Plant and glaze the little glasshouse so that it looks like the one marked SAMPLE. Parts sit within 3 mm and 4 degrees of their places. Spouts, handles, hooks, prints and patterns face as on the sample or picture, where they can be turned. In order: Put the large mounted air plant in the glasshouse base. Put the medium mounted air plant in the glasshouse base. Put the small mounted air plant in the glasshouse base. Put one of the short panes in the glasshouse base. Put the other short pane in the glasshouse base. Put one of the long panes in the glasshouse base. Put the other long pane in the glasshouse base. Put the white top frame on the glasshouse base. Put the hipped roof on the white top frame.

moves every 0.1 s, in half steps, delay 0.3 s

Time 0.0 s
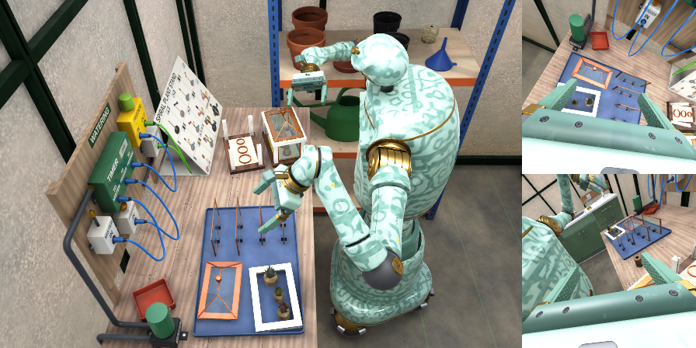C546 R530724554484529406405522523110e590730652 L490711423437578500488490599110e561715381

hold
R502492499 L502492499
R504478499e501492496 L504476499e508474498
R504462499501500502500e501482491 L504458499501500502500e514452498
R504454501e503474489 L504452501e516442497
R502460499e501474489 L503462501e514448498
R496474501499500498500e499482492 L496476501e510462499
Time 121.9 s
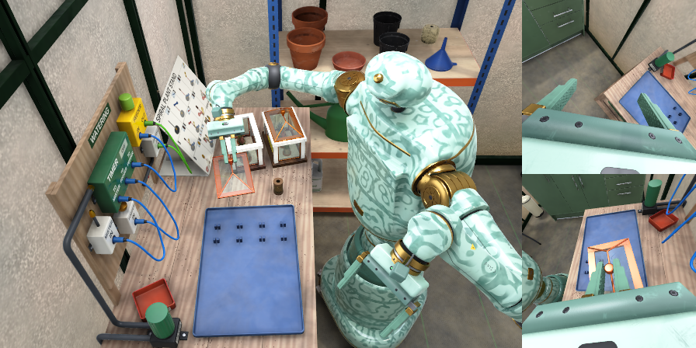C546 R468724488512564424401500484016e503711584 L542701349445578470442490580110e628702349

R505512618500498500500
R501514620500496500500
R499516618
R498518616502496499500
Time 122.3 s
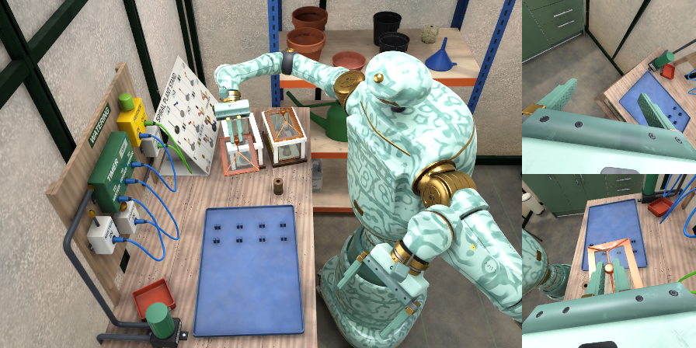C546 R471725512511564424401500485016e518706600 L542701349445578470442490580110e628702349

R498518614
R497518613500496500500
R497522606
R499526593500498500500
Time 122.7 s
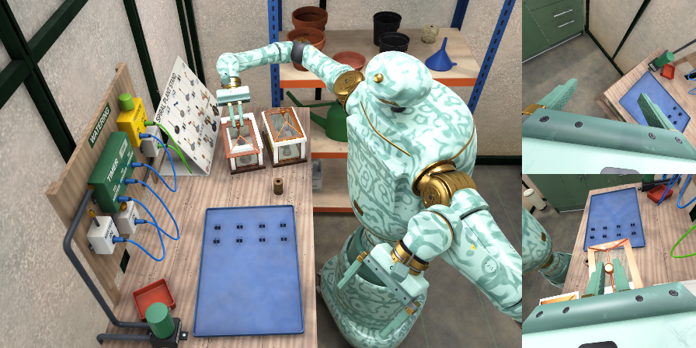C546 R470728537513564424402500483016e529701607 L542701349445578470442490580110e628702349

R499532561
R500532532
R501522508
hold
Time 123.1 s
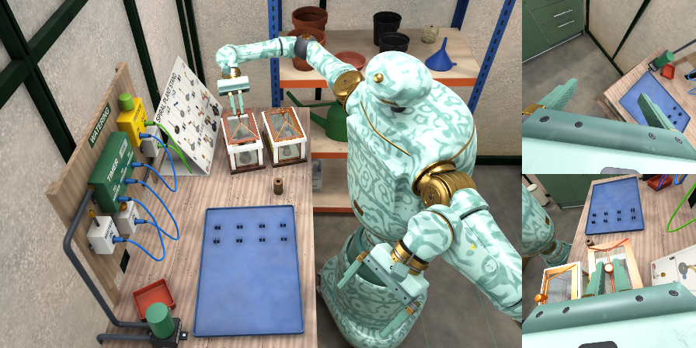C546 R470733558515563424402500481016e533699609 L542701349445578470442490580110e628702349

hold
hold
R498504501507498496500
R497510499511498490500
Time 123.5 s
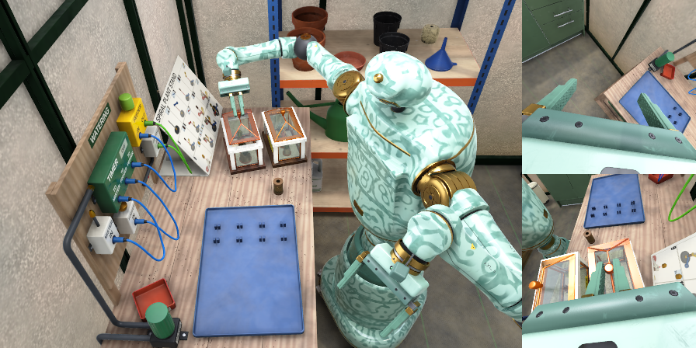C546 R469737562515564424402500481016e533699609 L542701349445578470441490580110e628702349

R497512499510500491500
R499510498
R499506496
R498504494
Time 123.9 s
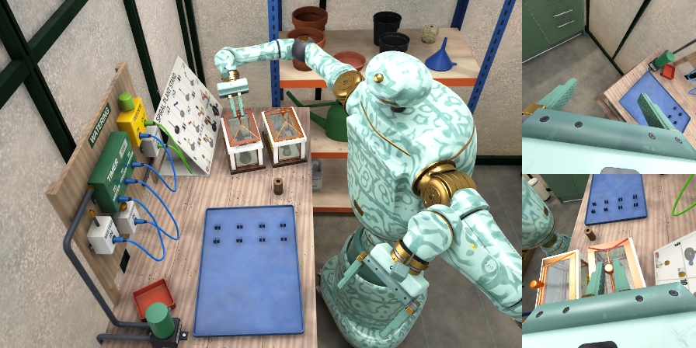C546 R469739561518567428402505480016e531701608 L542701349445578470441490580110e628702349

R499504496497500503500
R503506501494500506500
R506508506494500508500
R507510508494500508500
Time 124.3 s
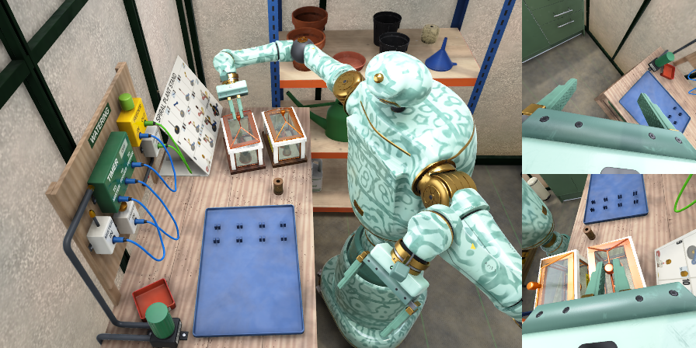C546 R468741561518567428402506480016e530702608 L542701349445578470441490580110e628702349

R506506504496500506500
hold
hold
hold
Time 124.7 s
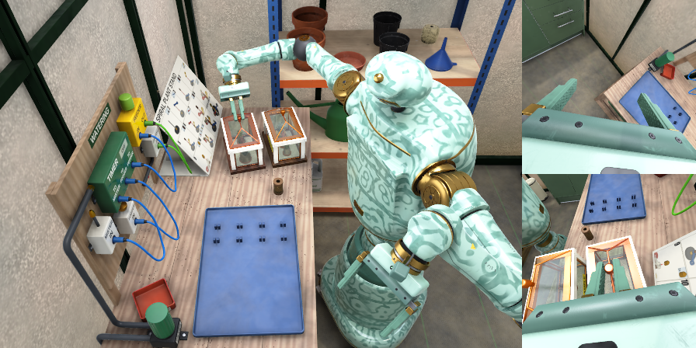C546 R469743562515565425402499480016e532700609 L542701349445578470441490580110e628702349

R501500502500500500513
hold
hold
hold
R501490502
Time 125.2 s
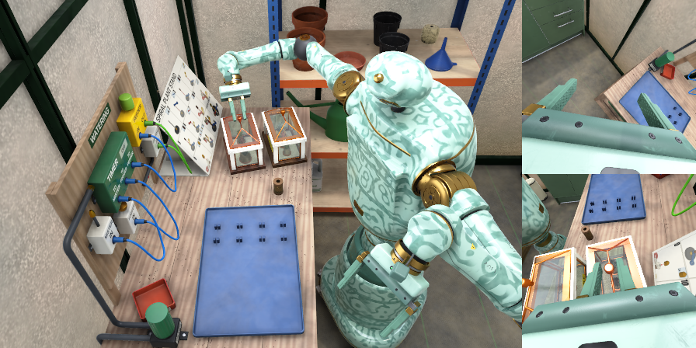C546 R469743562514565425402499480029e533700609 L542701349445578470441490580110e628702349

R499474509
R497456522
R494442533
R490436545
R489432556
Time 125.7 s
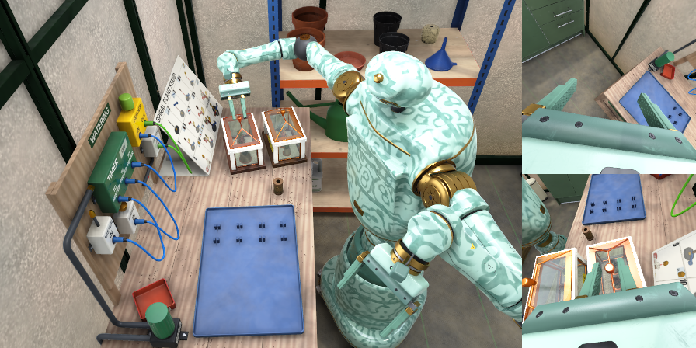C546 R469741563515565425402499480029e533699609 L542701349445578470441490580110e628702349

R490440554
R492456540
R495474523
hold
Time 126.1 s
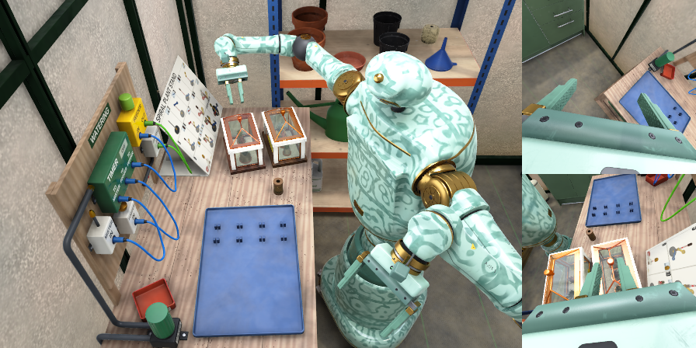C546 R467728572514565425402499480029e531700608 L542701349445578470441490580110e628702349

R501498502
hold
hold
hold
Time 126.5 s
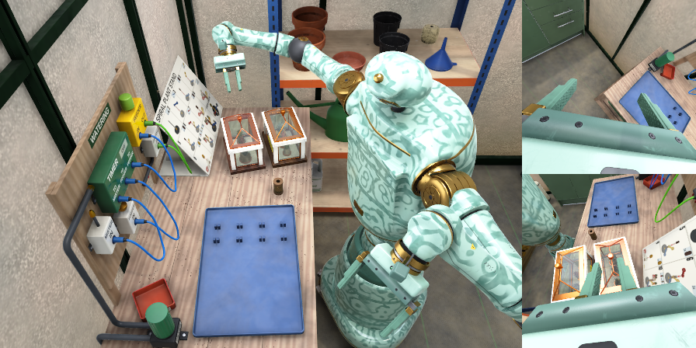C546 R466721578514565425402499480029e528701607 L542701349445578470441490580110e628702349

hold
hold
hold
hold
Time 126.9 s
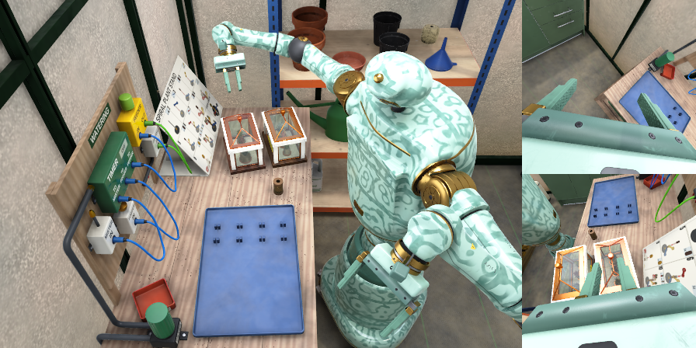C546 R466721578514565425402499480029e528701607 L542701349445578470441490580110e628702349

hold
hold
hold
hold
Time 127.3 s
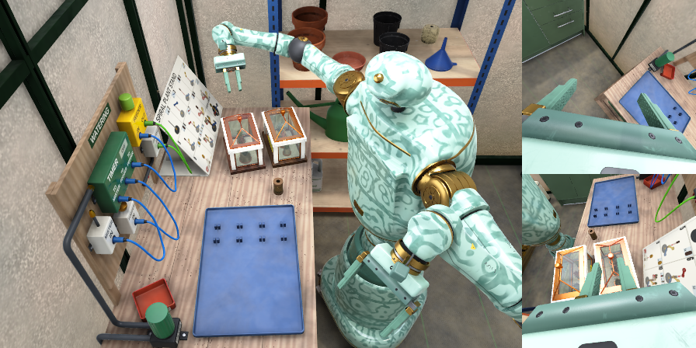C546 R466721578514565425402499480029e528701607 L542701349445578470441490580110e628702349

done
